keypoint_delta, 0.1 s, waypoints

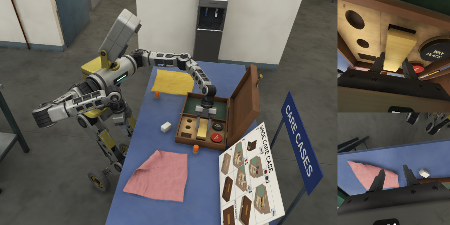R -172 875 865, 19 98 0, 0 0 100, 50. L 218 994 997, -10 89 -45, 98 0 -22, 47. Base. Camera 1037, 2 66 75, 100 -3 0

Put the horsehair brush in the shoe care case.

R499500500500500499502500499 L501501500506500499494501502
